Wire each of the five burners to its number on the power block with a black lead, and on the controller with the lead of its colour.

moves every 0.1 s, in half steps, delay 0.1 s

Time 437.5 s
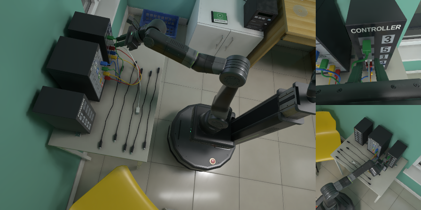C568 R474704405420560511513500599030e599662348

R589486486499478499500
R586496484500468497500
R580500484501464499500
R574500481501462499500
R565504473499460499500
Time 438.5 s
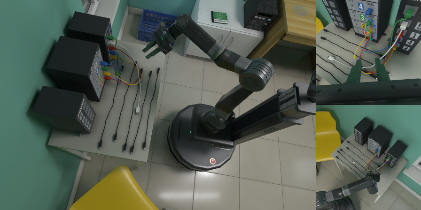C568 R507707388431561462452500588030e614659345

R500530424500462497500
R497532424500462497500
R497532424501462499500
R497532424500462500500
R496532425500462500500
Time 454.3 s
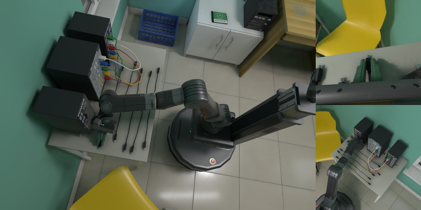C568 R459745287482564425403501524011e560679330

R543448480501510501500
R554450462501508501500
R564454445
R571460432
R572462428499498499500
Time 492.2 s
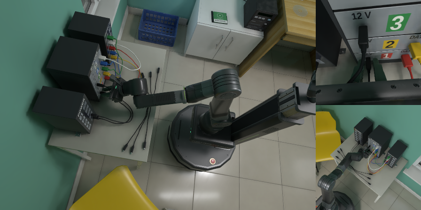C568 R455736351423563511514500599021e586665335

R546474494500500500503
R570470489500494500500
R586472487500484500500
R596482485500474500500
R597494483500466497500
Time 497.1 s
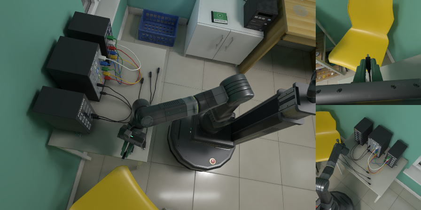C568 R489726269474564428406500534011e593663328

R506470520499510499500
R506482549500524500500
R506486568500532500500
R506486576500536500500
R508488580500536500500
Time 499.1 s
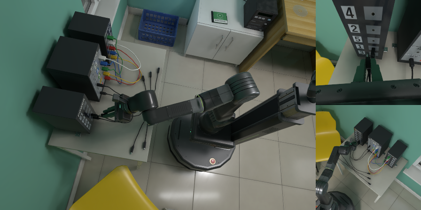C568 R461715316423564498498500600011e594663328

R469500507500524500500
R480500506499516501500
R493498505
R499500501500504500500
hold
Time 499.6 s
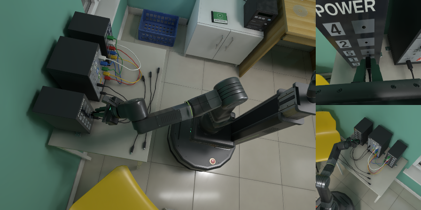C568 R454716317424564511515500599011e588665326

hold
R494496503500498500500
R486498503
R482502505500500503500
R482502502502500504500
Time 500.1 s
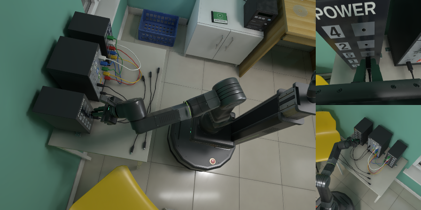C568 R452716317424564511515500599011e586666325

R479504505502500504500
R475504504
R478504504
hold
hold
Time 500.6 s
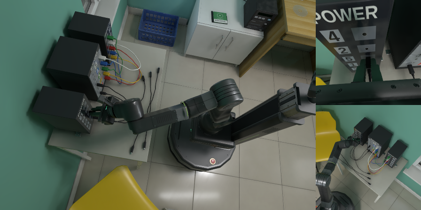C568 R450716317424564512515500599011e584667325

hold
R489502503
R496500502499500501500
R501498501
R507496501500500500500
R507496501
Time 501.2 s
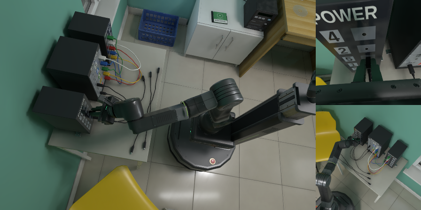C568 R450716317424564511515500599011e585666325

hold
hold
R504496501500500500510
R501496501500500500509
hold
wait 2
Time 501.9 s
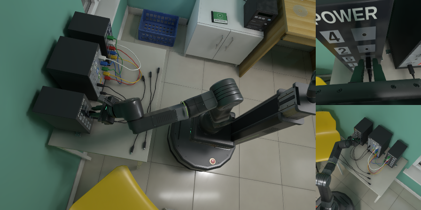C568 R450716317424564511515500599021e585666325

R504498501
R524486498
R549474497500500500504
R572470507500508500500
R584474521500518500500
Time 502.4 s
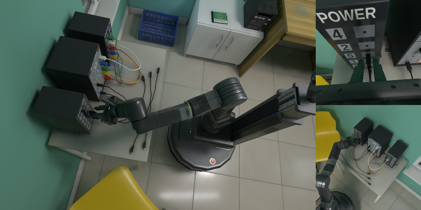C568 R457712317424564512516500599020e594663327

R591484537500526500500
R590494553499534499500
R586504560499538499500
R581510566501538499500
R572518572501538499500
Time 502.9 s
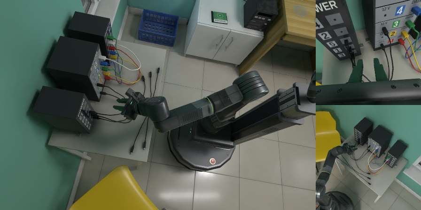C568 R481710329430564533543501590024e611659333

R564526575500540500500
R554536580500540500500
R549542583500538500500
R546546586500538497500
R545546587500538497500
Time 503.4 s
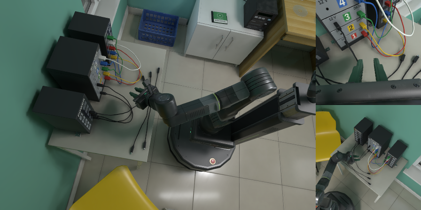C568 R497719351446564555572501570024e614659335

R543548586500538500500
R542548582500538500500
R534550575500536500500
R525550567500534500500
R512542546501526499500
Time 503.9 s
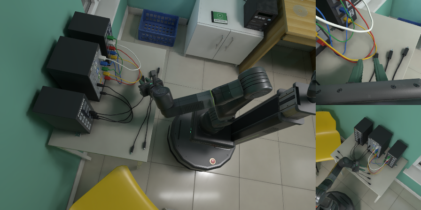C568 R507733373468564570591501541024e608660335

R501532525501518499500
R498518511500510500500
hold
hold
hold
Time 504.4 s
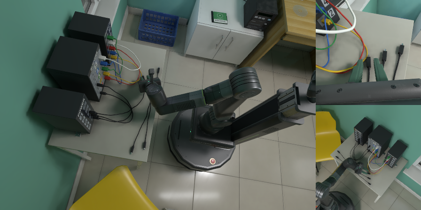C568 R508739378477564573596500530024e602661335

hold
hold
R500500497
hold
R500498500
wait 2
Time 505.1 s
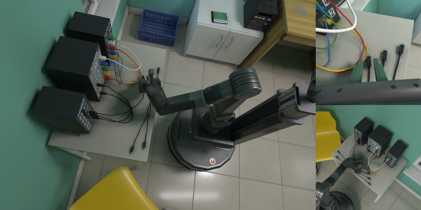C568 R507739378477564573595500530024e602661335

R498510511
R494522521
R495528520
R499528510
R502520504
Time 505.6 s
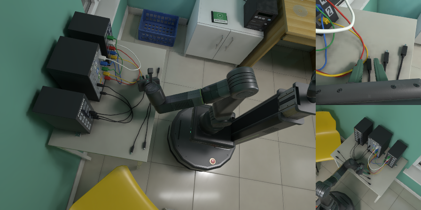C568 R506743381477564573595500530024e598662336

R501512501
hold
hold
R500498500500502500476
hold
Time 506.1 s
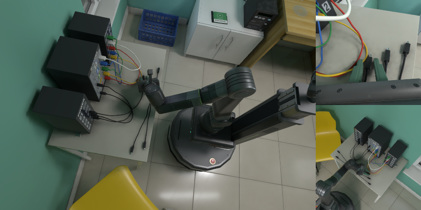C568 R506746382477564573596500530024e597662336

hold
hold
hold
hold
hold
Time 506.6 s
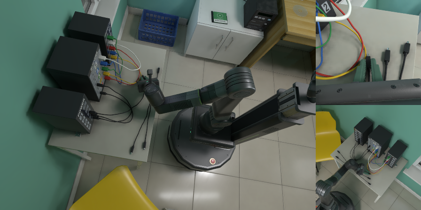C568 R506746382478564573596500529011e597662336

hold
R500478492500494500500
R498456482500490500500
R494436465500482500500
R489424449500476500500
R486416438500470500500
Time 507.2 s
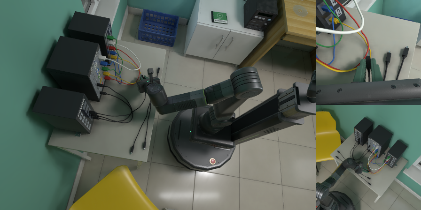C568 R505733374469564570591500541011e607660335

R482416431500468500500
R482416429500466500500
R482416429499466501500
R477416430499464501500
R470418435500464500500
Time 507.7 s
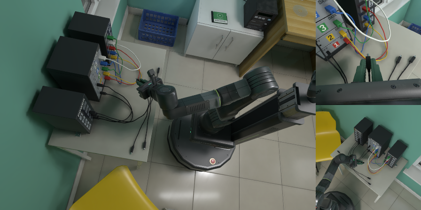C568 R499710355448564556574500568011e618659336

R451424450500464500500
R432432467500462500500
R413444488500464500500
R402454503500466503500
R403466511500466503500
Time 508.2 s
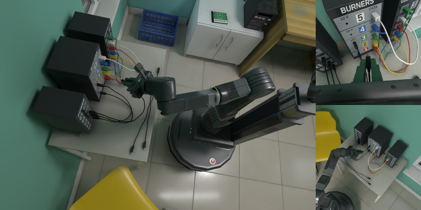C568 R480693348433565536547500588011e610659334

R410474512500464500500
R425486510500464500500
R441496508501468501500
R462500506501474501500
R476500502499482501500
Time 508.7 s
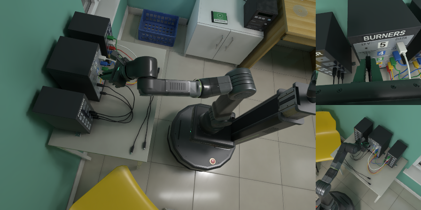C568 R461690350425564514518500598011e596662335

R490498502499492501500
R499498501
hold
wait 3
R503500500
hold
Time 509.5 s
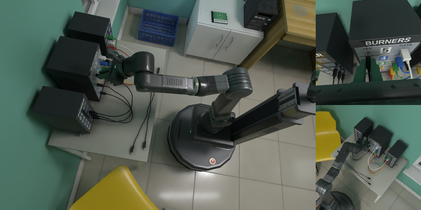C568 R459690350424564511515500599011e595662335

hold
R503498500
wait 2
R496498502
R487498502
R483502504501500501500
R480504504502500504500
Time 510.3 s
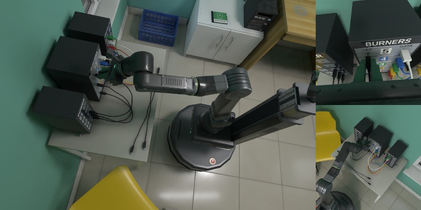C568 R457690350424564511515500599011e593663335

R476506505
R472506504
R475508504
hold
R480508504
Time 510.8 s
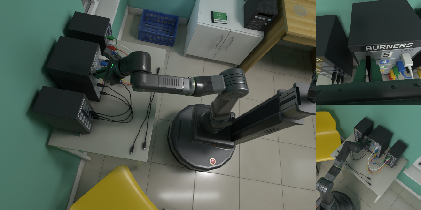C568 R456690351424564512515500599011e591664335

hold
R482506502
R489504503
R496502502499500501500
R503500500500500500500
R508498500
hold
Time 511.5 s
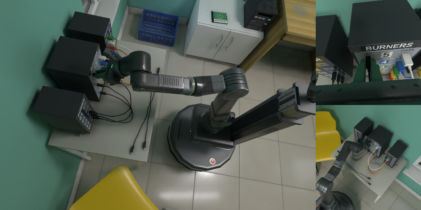C568 R456690351424564512515500599011e592663335

hold
R506498500500500497510
R503500500500500497509
hold
R503500500
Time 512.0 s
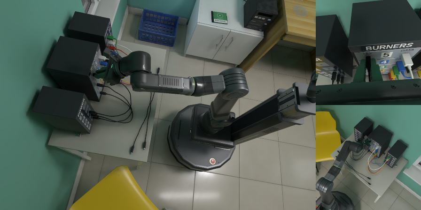C568 R456690351424564512515500599011e592663335

hold
R506496500
R524486498
R545474492499498501504
R566468482499492501500
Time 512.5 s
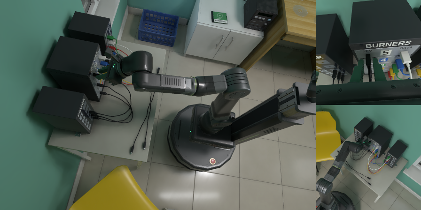C568 R461688350424564511514500599020e596662335

R577472470500484500500
R579482459501476499500
R577494452500468500500
R576500447500464500500
R574500446500464500500
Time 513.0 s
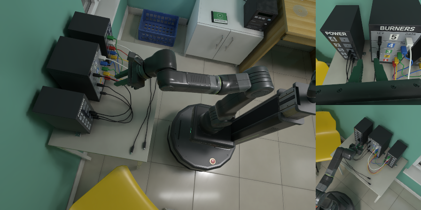C568 R481684339423564493490500600024e618659337

R567506445499464499500
R559516445499464499500
R549526444501464499500
R539536443501462499500
R525550444499462499500
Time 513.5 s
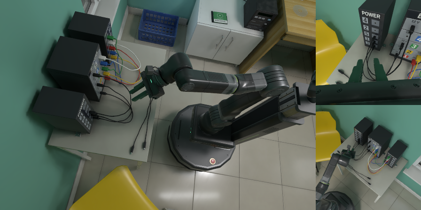C568 R496690323430564468457499590024e629659338

R516558444499464499500
R509566443500464500500
R506570443500464500500
R505572445500464500500
R505572445500464500500
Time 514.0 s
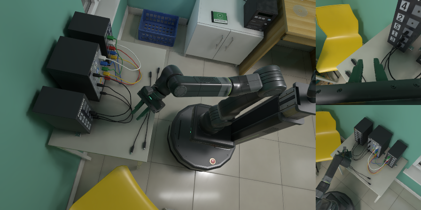C568 R499708307445564446429500571024e624659338

R505570445499464499500
R506570446500464497500
R505570447500464500500
R505570447500464500500
R501568452500464500500
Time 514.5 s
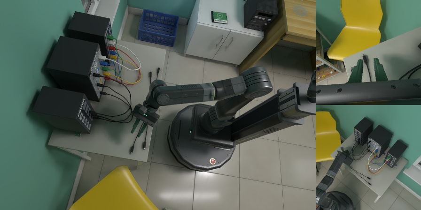C568 R500727293467564431410500543024e608660335

R495562458500468500500
R492548473500476500500
R492532485500484500500
R494516495500492500500
hold
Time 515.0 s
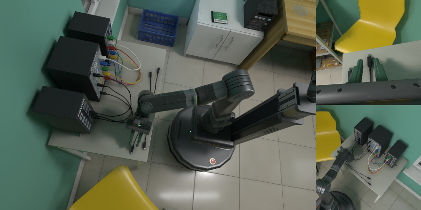C568 R498739285482564426403500524024e595663333

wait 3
R501498501
hold
hold
R498508490500504500500
R495518479500506500500
R496526480
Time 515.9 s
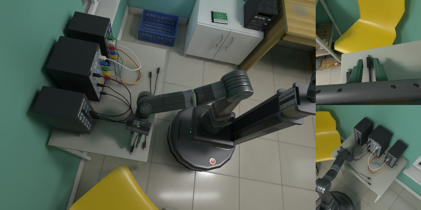C568 R497741283480564426404500527024e594663332

R500526489500502500500
R500520497
R501510501
R501504501
hold
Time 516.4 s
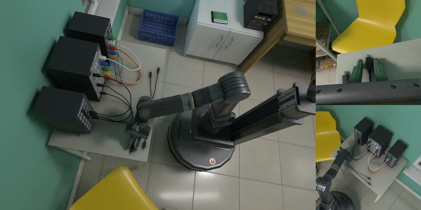C568 R497746282479564426404500527024e592663331

hold
R501498501499500501476
hold
hold
hold
hold
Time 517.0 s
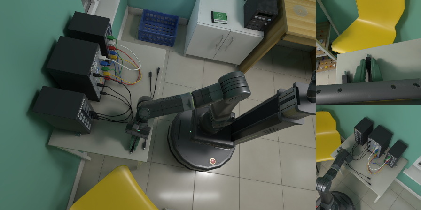C568 R497746282479564426404500528011e592663331

hold
R501478501500506500500
R505458507500514500500
R514452524501522501500
R520460543500530500500
R521464557500534500500
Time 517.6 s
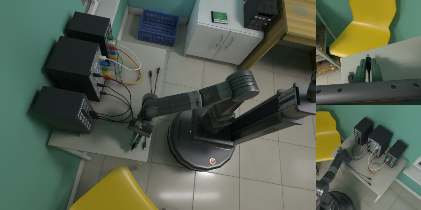C568 R499737287467564430409500542011e604660334

R517464562500536500500
R505454556500536500500
R493440548500536500500
R480430542500536500500
R473424541501536501500
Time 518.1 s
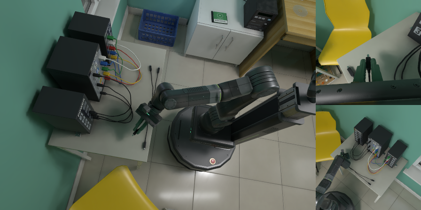C568 R499723301446564445429500570011e620659337

R466428537501536501500
R459434533500536500500
R447446530500536500500
R439458528500536500500
R427474523499536501500
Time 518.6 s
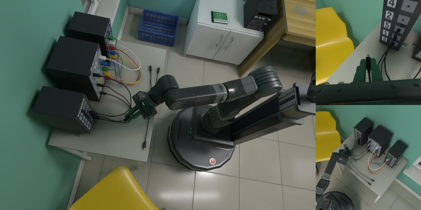C568 R486707311431565466456500590011e619659336

R417486519499536501500
R414496516500536500500
R417500516501536501500
R428502513500536503500
R441502511499536501500
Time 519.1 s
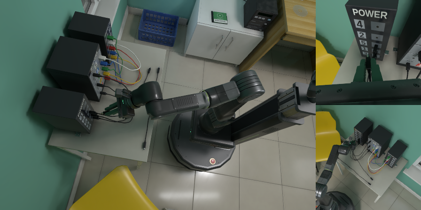C568 R464705315424564491488500599011e600661331

R452500510499534501500
R462500509500532503500
R475500507501524501500
R485500505500516500500
hold
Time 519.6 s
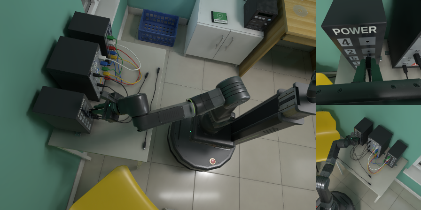C568 R454706317424564511513500599011e589665326

hold
R501498501
R501498501500502500500
hold
hold
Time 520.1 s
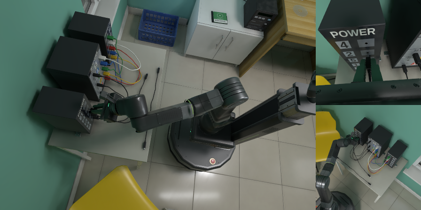C568 R454706317424564512515500599011e589665326

R496498502
R486498503
R482502505500498503500
R482504505
R480504504500500503500
